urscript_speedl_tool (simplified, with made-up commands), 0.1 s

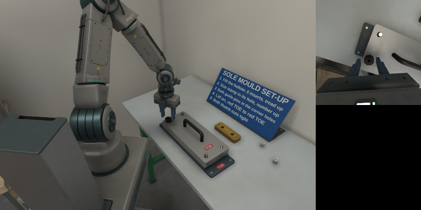R -5 624 753, 0 100 0, 84 0 -54, 45. Base. Camera 711, -5 59 80, 100 9 0

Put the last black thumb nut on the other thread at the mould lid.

speedl(in_tool([0.105, -0.059, -0.024, 0.00, 0.02, -0.68]), a=5)
rq_move(150)
set_base([0.000, 0.000, 0.00])
